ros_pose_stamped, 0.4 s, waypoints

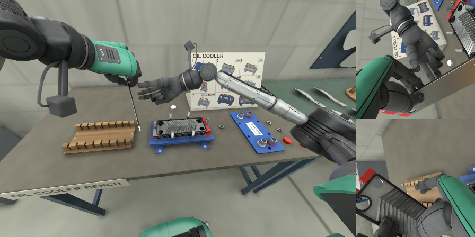R 508 7 1080, -18 98 0, 67 12 -73, 96, tips 15 -10 124, 23 103 125, 6 104 126, -10 40 66, -21 39 59. L 495 41 1122, 67 6 -74, -14 99 -4, 0, tips 15 -40 125, 24 -53 126, 6 -54 125, -10 -42 56, -22 -42 51. Base. Head -14 37. Camera 140 -21 1296, 69 -19 -70, -24 -97 3
right_pose: {position: {x: 0.5083, y: 0.0073, z: 1.0796}, orientation: {x: -0.631, y: -0.318, z: -0.201, w: 0.678}}
right_gripper: {position: 0.0960}
right_thumb: {thumb_x: 0.0150, thumb_y: -0.0097, thumb_z: 0.1238}
right_index: {index_x: 0.0232, index_y: 0.1031, index_z: 0.1252}
right_middle: {middle_x: 0.0059, middle_y: 0.1036, middle_z: 0.1256}
right_ring: {ring_x: -0.0100, ring_y: 0.0402, ring_z: 0.0661}
right_little: {little_x: -0.0210, little_y: 0.0389, little_z: 0.0594}
left_pose: {position: {x: 0.4953, y: 0.0414, z: 1.1221}, orientation: {x: -0.073, y: 0.929, z: 0.006, w: 0.362}}
left_gripper: {position: 0.0000}
left_thumb: {thumb_x: 0.0153, thumb_y: -0.0399, thumb_z: 0.1246}
left_index: {index_x: 0.0243, index_y: -0.0533, index_z: 0.1259}
left_middle: {middle_x: 0.0059, middle_y: -0.0542, middle_z: 0.1253}
left_ring: {ring_x: -0.0097, ring_y: -0.0423, ring_z: 0.0560}
left_little: {little_x: -0.0218, little_y: -0.0421, little_z: 0.0510}
base: {forward: 0.0000, left: 0.0000, turn_left: 0.000}
head: {pan: -0.243, tilt: 0.648}

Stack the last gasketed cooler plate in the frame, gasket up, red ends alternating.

right_pose: {position: {x: 0.4975, y: 0.0370, z: 1.0745}, orientation: {x: -0.634, y: -0.300, z: -0.211, w: 0.681}}
right_thumb: {thumb_x: 0.0150, thumb_y: -0.0099, thumb_z: 0.1243}
right_index: {index_x: 0.0231, index_y: 0.1034, index_z: 0.1255}
right_middle: {middle_x: 0.0058, middle_y: 0.1030, middle_z: 0.1256}
right_ring: {ring_x: -0.0101, ring_y: 0.0406, ring_z: 0.0659}
right_little: {little_x: -0.0211, little_y: 0.0390, little_z: 0.0586}
left_pose: {position: {x: 0.4950, y: 0.0415, z: 1.1225}, orientation: {x: -0.073, y: 0.929, z: 0.006, w: 0.362}}
left_thumb: {thumb_x: 0.0169, thumb_y: -0.0570, thumb_z: 0.1181}
left_index: {index_x: 0.0215, index_y: -0.0435, index_z: 0.1219}
left_middle: {middle_x: 0.0055, middle_y: -0.0473, middle_z: 0.1216}
left_ring: {ring_x: -0.0098, ring_y: -0.0421, ring_z: 0.0563}
left_little: {little_x: -0.0214, little_y: -0.0421, little_z: 0.0508}
base: {forward: -0.0002, left: 0.0001, turn_left: 0.000}
